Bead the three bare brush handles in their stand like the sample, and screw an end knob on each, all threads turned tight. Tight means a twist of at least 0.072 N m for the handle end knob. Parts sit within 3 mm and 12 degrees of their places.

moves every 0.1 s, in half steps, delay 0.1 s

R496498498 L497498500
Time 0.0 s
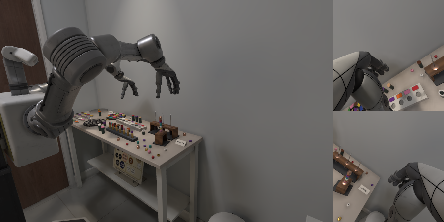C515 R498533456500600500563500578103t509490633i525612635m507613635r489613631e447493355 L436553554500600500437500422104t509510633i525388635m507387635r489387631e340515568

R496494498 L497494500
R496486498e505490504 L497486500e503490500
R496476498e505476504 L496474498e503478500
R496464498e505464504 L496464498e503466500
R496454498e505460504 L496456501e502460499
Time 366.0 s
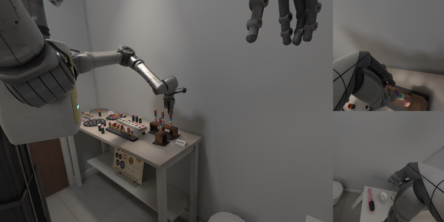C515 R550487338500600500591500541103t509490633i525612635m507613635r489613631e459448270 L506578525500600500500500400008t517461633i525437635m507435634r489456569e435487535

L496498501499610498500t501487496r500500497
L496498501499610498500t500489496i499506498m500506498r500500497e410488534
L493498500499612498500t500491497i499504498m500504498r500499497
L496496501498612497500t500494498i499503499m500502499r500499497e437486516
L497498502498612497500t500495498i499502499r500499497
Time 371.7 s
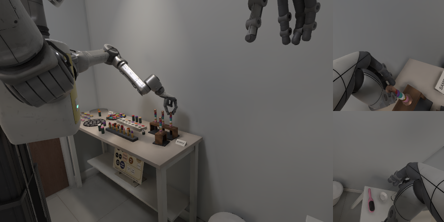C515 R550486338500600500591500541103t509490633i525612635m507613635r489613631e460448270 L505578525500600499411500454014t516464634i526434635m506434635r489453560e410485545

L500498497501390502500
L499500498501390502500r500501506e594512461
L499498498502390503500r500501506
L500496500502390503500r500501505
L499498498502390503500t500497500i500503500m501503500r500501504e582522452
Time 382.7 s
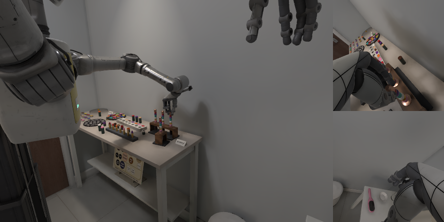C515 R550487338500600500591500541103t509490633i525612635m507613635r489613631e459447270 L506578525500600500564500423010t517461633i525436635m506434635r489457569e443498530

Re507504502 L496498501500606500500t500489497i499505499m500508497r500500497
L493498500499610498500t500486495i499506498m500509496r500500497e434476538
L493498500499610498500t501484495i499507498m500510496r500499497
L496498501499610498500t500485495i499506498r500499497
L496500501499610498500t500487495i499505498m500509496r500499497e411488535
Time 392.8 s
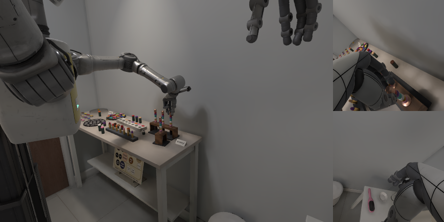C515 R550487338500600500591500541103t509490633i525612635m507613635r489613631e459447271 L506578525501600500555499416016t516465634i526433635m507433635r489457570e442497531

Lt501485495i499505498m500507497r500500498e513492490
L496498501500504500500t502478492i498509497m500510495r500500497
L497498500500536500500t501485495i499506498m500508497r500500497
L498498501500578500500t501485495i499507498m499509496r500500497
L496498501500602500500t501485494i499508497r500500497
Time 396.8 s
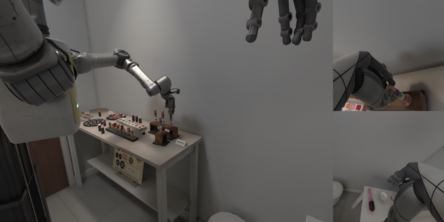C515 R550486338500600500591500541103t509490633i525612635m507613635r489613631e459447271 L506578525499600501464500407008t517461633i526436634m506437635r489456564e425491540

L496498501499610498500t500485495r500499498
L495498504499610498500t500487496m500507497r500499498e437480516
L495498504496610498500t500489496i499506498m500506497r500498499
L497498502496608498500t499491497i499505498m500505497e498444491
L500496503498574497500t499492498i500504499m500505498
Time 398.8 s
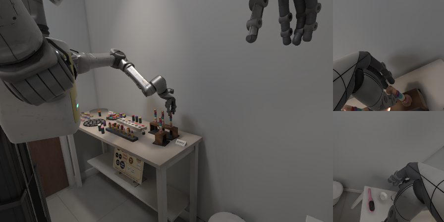C515 R550487338500600500591500541103t509490633i525612635m507613635r489613631e459446270 L506578525501600499459499409021t516468634i526430635m506431635r489453561e422492542

L499498498502390503500t500501501i500500501m501501500r500503510e589522452
L499498498501390504500t500497501i500504500m501505500
L500498500500392503500e567524456
L497500500501426502500t501495500i500505500m500504500
L497500500501470502500t501493498i499504499m499503499
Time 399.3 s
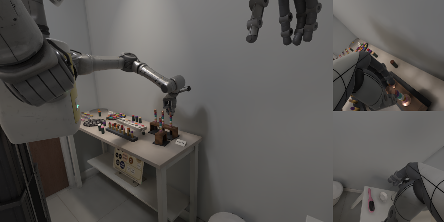C515 R550487338500600500591500541103t509490633i525612635m507613635r489613631e459447270 L506578525501600499555499416016t516466635i526434635m507434635r489457571e442497531

Lt501486495i499507498m499507497r500500497
L496498501500504500500t501486495
L496498501500536500500t500490497m500507497r500500497
L497496500500578500500t500492498r500500497
L496496501500602500500t500492498r500500497e447476533
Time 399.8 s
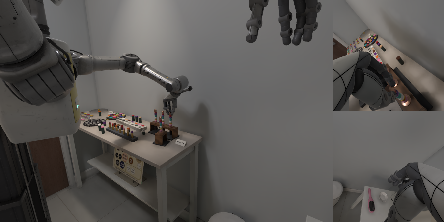C515 R550487338500600500591500541103t509490633i525612635m507613635r489613631e459446270 L506579525500600500557500418009t517462633i526438635m506435635r489457568e442497531

Re507508502 L493498500500610500500t500490497m500508497r500500497
L493498500499610498500t500489497r500499497
L496496501499610498500t500490497r500499497
L494500502499610498500t500491497m500506497r500499497
L496500501499610498500t499493498i499502500m500505498e413484531
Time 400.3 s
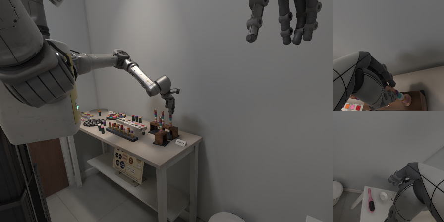C515 R550487338500600500591500541103t509490633i525612635m507613635r489613631e459447271 L506578525499600500464500407009t517462634i526438634m507435635r489456563e425492541

L496500501499610498500t499494498i499501500r500499498
L497498502499612498500t499495498
L495498504497612500500t499495499m499505498r500498499e455466507
L497498502496608498500t499496499m500504498r500499500
L500496503496572498500t500498500i500501500m500501500
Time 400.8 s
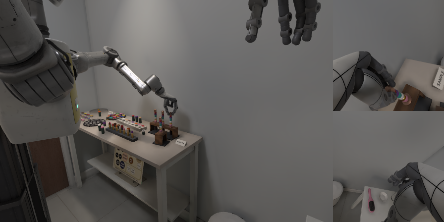C515 R550486338500600500591500541103t509490633i525612635m507613635r489613631e459447270 L505579525498600501402499481010t516463634i525438635m507435635r489455561e407486546

L501496504498524497500t500499500i500499500m501499500r500501500
L497498500499468498500t500500499m500499500r500501500e490528507
L494498499500420500500t500501500i500499500m500499500
L497496500500396500500i500499500m500499500
L500498500500390497500t500502500i500497500m500498500e545538493
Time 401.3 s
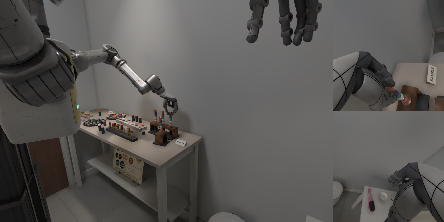C515 R550487338500600500591500541103t509490633i525612635m507613635r489613631e459447270 L505578525499600500401499486013t516464634i525437635m507433636r489455561e406486546

L503498498502390499500t499504500i500496500m500496500
L503498498503390500500t500503500i500496500
L500498497501390502500r500500501e596516467
Re504502502 L499498498501390502500i500497500r500501505
L499498498501390502500t500501500r500501506e596516454
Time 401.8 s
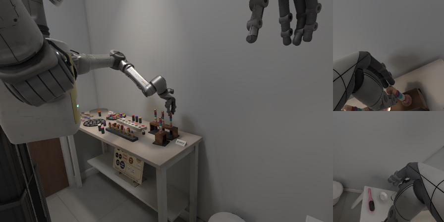C515 R550487338500600500591500541103t509490633i525612635m507613635r489613631e459446270 L506578525501600499459499409021t516468634i525432635m507429636r489455561e422493542

Re506510501 L498500497502390503500t500499500i501500500m500502499r500501509
L500496497502390503500t501496500i500503500m500506499
L499500498500392503500e568518453
L500496497500426503500t501496500i500504500m500504500e550494464
Lt500498500i500501500m499500500
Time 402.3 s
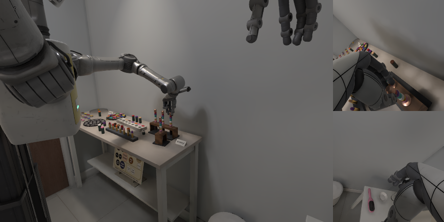C515 R550487338500600500591500541103t509490633i525612635m507613635r489613631e459447271 L506579525501600500555499416016t516465634i525433635m507434635r489456571e441498532

Lt501488496i499505498m499505497r500500498e514492489
L496498501500502500500t502480493i498508497m499510496r500500497
L497498502500536500500t501482493m500509496r500500497
L497498502500578500500t501483494i499509498m500509497r500500497
L496498501500602500500t501482493i499510497m500509496r500500497
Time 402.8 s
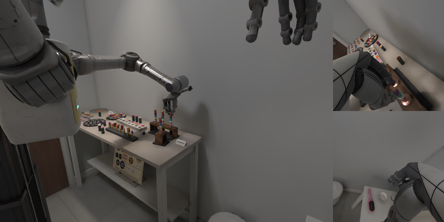C515 R550487338500600500591500541103t509490633i525612635m507613635r489613631e459447270 L506578525500600500557500418010t517461633i525435635m506436634r489456568e443495530

L494498499499610498500t501481493i499512496m500510496r500500497
L494498499499612498500t501480492i498511496r500499497
L494498499499612498500t501482493i498509496m499509496r500499497e413486541
L496498501499610498500t500484494i498508497m499508496r500499497
L496498501499610498500t500486495m499507497r500499497e413482531
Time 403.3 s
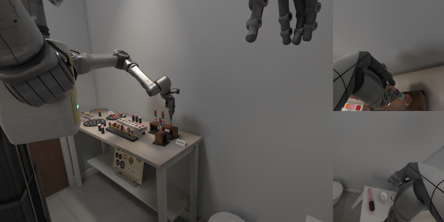C515 R550486338500600500591500541103t509490633i525612635m507613635r489613631e459447270 L506578525499600500464500407008t517461633i525436635m507437634r489455564e425492541

L496498501499610498500t500486495i499507498m500507497
L496498501498610497500t500486495r500499498
L495498504496612498500t500486495e455470507
L497500502497610500500t499487495
L500496503498574497500t499487495
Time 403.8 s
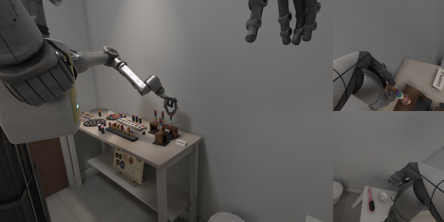C515 R550486338500600500591500541103t509490633i525612635m507613635r489613631e459447270 L505579525499600500402499481008t517460633i526436635m506437634r489454560e407486546

L501494502498530497500t499487495
Lt499486495
Lt499486495i498508497
Lt499487495
Lt499487495
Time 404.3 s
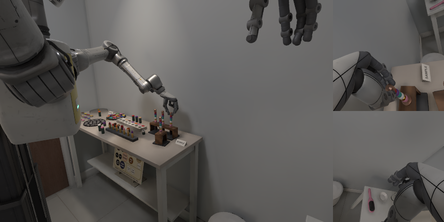C515 R550487338500600500591500541103t509490633i525612635m507613635r489613631e459447270 L506579525500600500401500514008t517460633i526436635m506437634r489454560e408480544

Lt499487495
L497494500t499486495
Lt499486495
Lt498485495
L499494498t498486495
Lt498486495
Lt499491497i499505498m500504498
Lt500499500i500501500m500501500
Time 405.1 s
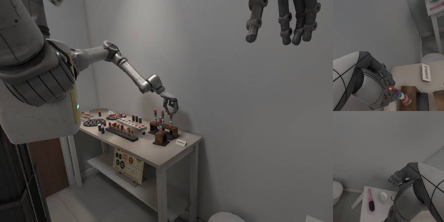C515 R550487338500600500591500541103t509490633i525612635m507613635r489613631e459447270 L506578526500600500401500514008t517460633i525436635m506437634r489454560e408479544

L498496497500484500500t500501500i500499500m500499500
L498498497500446500500e486542511
L496500498500414500500t500501500i500499500m500499500
L499498498502402499500m500499500
L500498497502400499500t500502500i500497500m500497500
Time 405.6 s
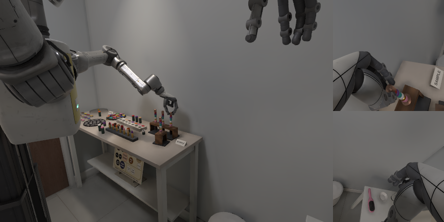C515 R550486338500600500591500541103t509490633i525612635m507613635r489613631e459447270 L506578525500600499405499470013t516463634i526433635m506435635r489454560e406486546

L500498497502400499500t500502499e569520482
L499500496501400502500
L500500497501398502500i500501500
L500500497501398502500e592516462
L499500498502400503500
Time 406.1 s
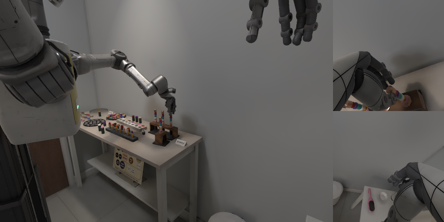C515 R550487338500600500591500541103t509490633i525612635m507613635r489613631e459448270 L506578525501600499466499406017t516465633i526431635m506432635r489454560e422492542

L498498497502416503500
L498500497501454504500
Lt500502501i500499500m500498500r500502505
L494500502501498502500
Lr500501505
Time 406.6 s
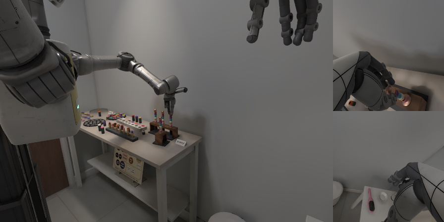C515 R550487338500600500591500541103t509490633i525612635m507613635r489613631e459448270 L507578525500600500514500401019t516466633i526432635m506431635r489455562e435495536

L497500500t500502500i500499500m501499500r500501505
Lt500502501r500501505
Li500499501r500501504
L498502501r500500503
Li500499500
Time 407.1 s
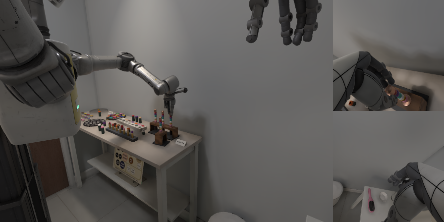C515 R550487338500600500591500541103t509490633i525612635m507613635r489613631e459448270 L507578525500600500514500401023t515469634i526430636m507430635r489457570e435495535

Lm500499501
L496500501
hold
Lt500499500m500501500
L497498500t501496500i500503500m500504500
L496498498t501495500i500504500m500506500
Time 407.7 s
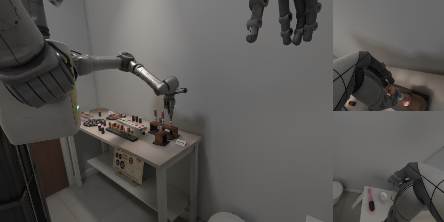C515 R550487338500600500591500541103t509490633i525612635m507613635r489613631e459448270 L506579525500600500514500401023t515469634i526430635m507430636r489457571e435496535

Lt501495500i500504500m500506500
L496498501t501496500i500505500m500505500
L496498501499502498500t500499500i500501500m500501499
Lt501488496i499505498m500506497r500500498
L497498500500522500500t502480493i498508497m499509495r500500497e488490507
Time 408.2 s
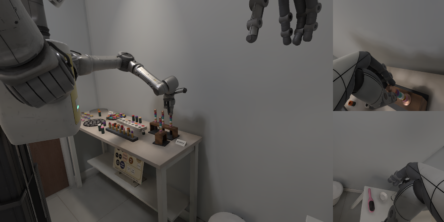C515 R550487338500600500591500541103t509490633i525612635m507613635r489613631e459448270 L506579524500600500513500401013t516464635i526435635m507435636r489457571e435496536

L496498501500556500500t501483493i499507497r500500497
L496498501500580500500t501485495i499507498r500500497
L493498500500586500500t501483494i499509497m500510496r500500497e433486531
L494496502499588498500t501479492i498511496m500512495r500500497
L496496501499588498500t502477490i498513495m500513494r500499497e429484526
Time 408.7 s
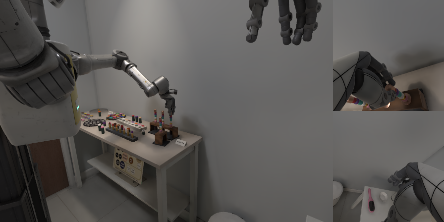C515 R550486338500600500591500541103t509490633i525612635m507613635r489613631e459448270 L506579524499600500457500410007t517460633i526436635m506437635r489456566e424493541

L496498501499588498500t501478491i497512496m500512495r500499497
L496498501499588498500t501480492i498511496m500511495r500499497
L495496504499588498500t501481493i498510497m500510496r500499497
L497496502499586498500t500483493m500509496e464474505
L497496502498564497500t500484494i498509497m501508497r500499499
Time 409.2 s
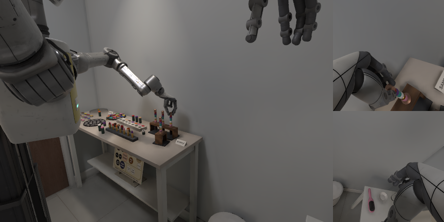C515 R550487338500600500591500541103t509490633i525612635m507613635r489613631e459447270 L505579525499600501405500468007t517460633i526435635m506438635r489455561e407489546

L498496501498532497500t500486495m501506497r500499499
Lt499488496i498508497m501503499
Lt499489496m500502499
Lt499490496m500501499
Lt499491497i498510497m500501499
Lt499490497
L496496498t499486495i498511496m500503499
Lt499485495i498512496
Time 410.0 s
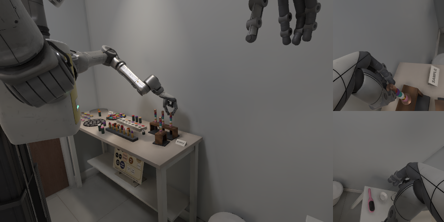C515 R550487338500600500591500541103t509490633i525612635m507613635r489613631e459448270 L505579525501600500401501489008t517461633i526434635m507439634r489454560e404486546

Lt499485495m500504499
Lt499485495
Lt499486495m500503499
L499496498t499490497i499508498m500502499
Lt500497499i500502499m500500499
L497496500501498502500t500501500i500499500m500499500
hold
L499496498500488500500t500501500i499500500m500499500
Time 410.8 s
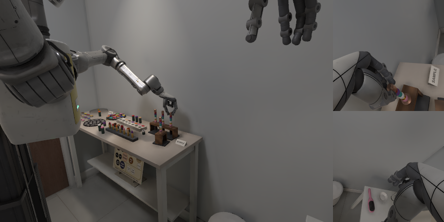C515 R550487338500600500591500541103t509490633i525612635m507613635r489613631e459448270 L505578525500600500401500488009t517461634i526433636m507439634r489454560e405486546

L499498496498452501500i500499500m500498500
L499500496498414501500t500503500i500497500m500496500e535526496
L500498497500394500500t499506500i500494500m500491501r500501504
L500498497502392499500t499506500i500496500r500501506e581520478
L500500497503392500500i500499499r500501507
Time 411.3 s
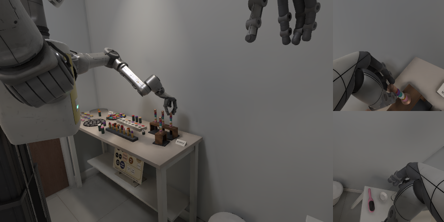C515 R550486338500600500591500541103t509490633i525612635m507613635r489613631e459448270 L505578525500600499420499440017t516465634i526429636m507434635r489454561e411490545

L502498499501390502500t500498501i500504500m500503500r500502508e599516462
L502500499502390503500t501496501i500506500m500505500
L500498497502402503500t501495500i500508500m500505500
L498498497502442503500t501495500m500505500
L497498500501480502500t500498500i499501500m500501500
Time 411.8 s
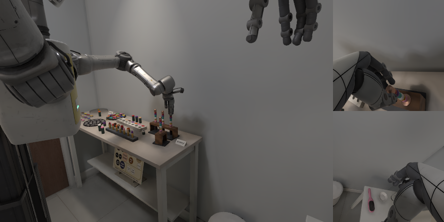C515 R550487338500600500591500541103t509490633i525612635m507613635r489613631e459448270 L506578524501600499505499400015t516465635i526433635m507434636r489457571e432495537

Lt501486496i498505498m500506497r500500498
L496498501500508500500t503475490i498510496m499511494r500500497
L496498501500538500500t502476490i498511496m499512494r500500497e478488511
L496498501500566500500t502479492r500500497
L494498502500580500500t501481493r500500497
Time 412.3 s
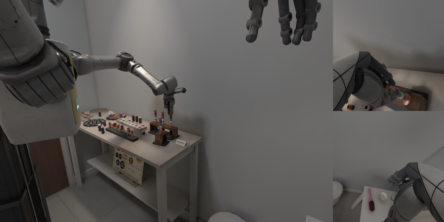C515 R550487338500600500591500541103t509490633i525612635m507613635r489613631e459448270 L506578524500600500502500400008t517460633i525436635m506436635r489457569e432495537

L493498500500582500500t501481492r500500497e436488529
L493498500499582498500t501481493m501510496r500500497
L496498501499584498500t501482493r500499497
L496498501499584498500t500483494i499512496m501508497r500499497e433486521
L496498501499578498500t500484494i499512496m500505498r500499497
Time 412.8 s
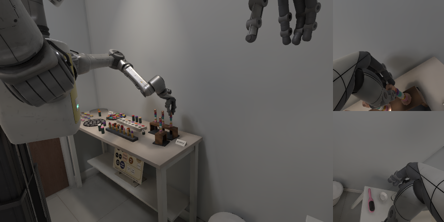C515 R550487338500600500591500541103t509490633i525612635m507613635r489613631e459447270 L505578524499600500434500425007t517459634i525434635m506439634r489456564e416492544

L496496501499548498500t500485495i499510497m500501500r500499498
Lt499487495i498509497m500499500
Lt499490497m500498501r500498499
Lt498492498i498508498m501498501
Lt499495498i499506498
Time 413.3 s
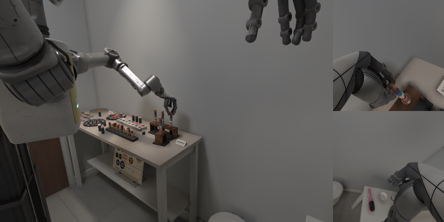C515 R550487338500600500591500541103t509490633i525612635m507613635r489613631e459447270 L505578525500600500412500453006t517459633i527432636m506441633r489454561e408490546

Lt500498500i500502500m500500499r500501500
Lt500500499i500500499r500501501
L499498498500498500500i499500500m500499500
Lt500500499i500500499
L497498500500498500500t500501500i500499500m500498501
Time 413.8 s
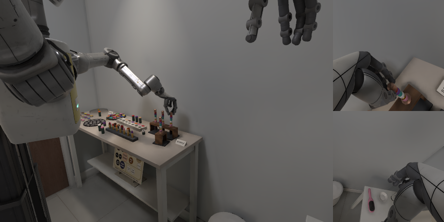C515 R550487338500600500591500541103t509490633i525612635m507613635r489613631e459447270 L505578525500600500412500452009t517460634i527430636m506441633r489454561e408490546

L497498500500490500500t499503500i500497500m500496500
L497500500500460500500t498509501i499494500m500490501r500501503
L500500500500430500500t500501501i499504500m501500502r500502510e556512485
L503500498500416500500t500497501i499507500m500502502
L502498496501422502500t501495500i499511499
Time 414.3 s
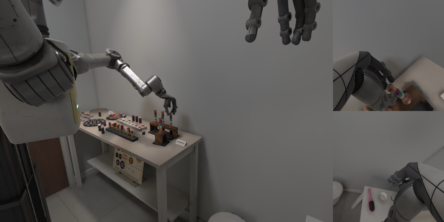C515 R550486338500600500591500541103t509490633i525612635m507613635r489613631e459447270 L505578525500600499429500430021t516466634i526427636m507433635r489456565e413491545

L499498496501452502500t500499500
L497498500t500497499i500502499m500502499
Lt502483495i499506498m500507497r500500498e508498497
Lt503472489i498511496m500512494r500500497
Lt503471488i497515495m499513494r500500497
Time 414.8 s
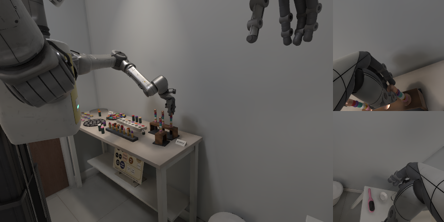C515 R550487338500600500591500541103t509490633i525612635m507613635r489613631e459448270 L506578524500600499459499409009t516462634i526434635m506439635r489456571e422493542

L499498498500508500500t502478491i497515495m499509496r500500497
L499498498500540500500t501485494i498512496m500504498r500500497
L496498501500572500500t500489496i498511497m501494503r500500497e446488518
L492498503499586498500t500490497i498510497r500500497
L492498503499580498500t500493498i498508498m500496502
